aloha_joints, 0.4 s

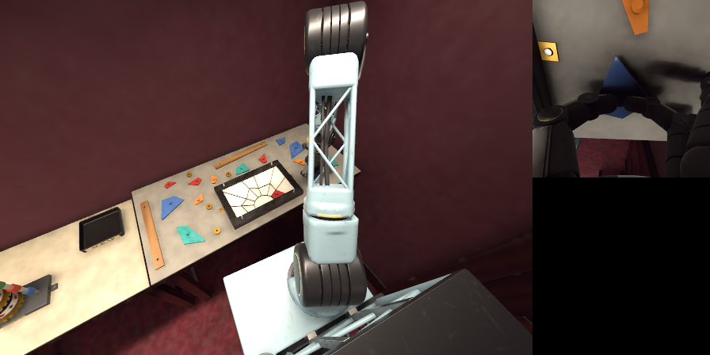R joints 22 41 -15 118 23 23 26, 532 -325 871, 1 -3 -100, 16 -99 3, 7, tips 0 -17 157, 30 114 165, 0 13 159, -30 114 166. Torso joints 561. Base. Head -24 52. Camera 10 172 1705, 57 -25 -79, -40 -92 0
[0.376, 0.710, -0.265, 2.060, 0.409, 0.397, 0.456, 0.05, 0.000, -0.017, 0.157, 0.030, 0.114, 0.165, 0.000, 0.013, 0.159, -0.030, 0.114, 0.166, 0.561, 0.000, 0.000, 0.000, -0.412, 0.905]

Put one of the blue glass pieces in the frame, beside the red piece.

[0.200, 0.586, -0.356, 2.165, 0.419, 0.437, 0.810, 0.00, 0.000, -0.004, 0.150, 0.030, 0.102, 0.174, 0.000, -0.008, 0.146, -0.030, 0.104, 0.172, 0.561, 0.000, 0.000, 0.000, -0.413, 0.905]
